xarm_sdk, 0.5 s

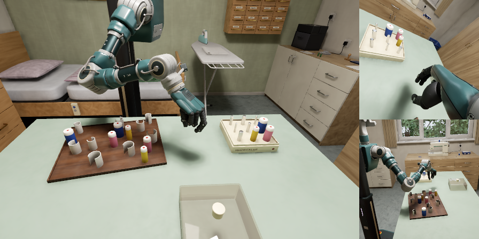R 397 -477 129, 1 0 -100, 96 -28 0, 31, tips 15 24 124, 24 69 126, 7 69 125, -10 40 66, -22 39 60. Base. Camera 473 -997 487, -19 82 -54, 97 24 3
arm.set_servo_cartesian([397.3, -477.2, 128.6, 179.7, -0.2, 73.4])
arm.set_gripper_position(272)
arm.move_thumb(14.8, 23.6, 124.2)
arm.move_index(23.7, 69.5, 125.6)
arm.move_middle(6.5, 69.4, 125.4)
arm.move_ring(-9.8, 40.2, 65.9)
arm.move_little(-21.6, 39.3, 59.8)
base.move(0.0, 0.0, 0.0)

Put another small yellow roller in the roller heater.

arm.set_servo_cartesian([295.2, -540.3, 118.2, 180.1, 0.0, 73.4])
arm.set_gripper_position(275)
arm.move_thumb(15.0, 23.2, 124.2)
arm.move_index(23.7, 69.2, 125.6)
arm.move_middle(6.5, 69.0, 125.4)
arm.move_ring(-9.9, 40.2, 66.1)
arm.move_little(-21.1, 39.4, 59.1)
